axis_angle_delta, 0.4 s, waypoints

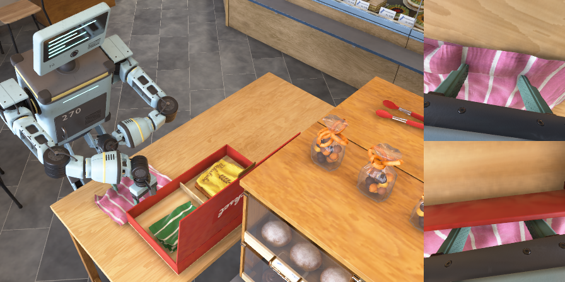R 566 -12 25, 2 -2 -100, 11 -99 2, 83. L 410 -23 23, 30 -1 -95, -10 99 -4, 82. Base. Camera 1583 -533 1433, -54 48 -69, 68 73 -2

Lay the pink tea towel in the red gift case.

right position: 0.0 0.0 -0.5; gripper: 8.3
left position: 0.2 0.0 -0.7
